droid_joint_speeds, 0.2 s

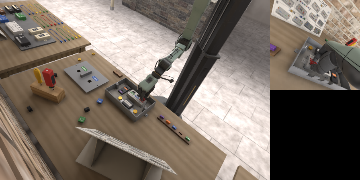R joints -56 -5 99 -14 -54 22, 372 384 60, 6 5 -100, 79 61 8, 1, tips 20 42 148, 21 72 150, 8 54 76, -13 51 67. Torso joints 831. Base. Camera 581 1076 835, -14 -69 -71, -99 2 17

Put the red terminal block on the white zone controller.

[0.00, 0.00, 0.01, 0.00, 0.00, 0.00, 0.98, -0.001, -0.006, 0.000, -0.002, 0.005, 0.001, 0.000, 0.000, 0.000, 0.000, 0.000, 0.000, 0.000, 0.000, 0.000, 0.00]
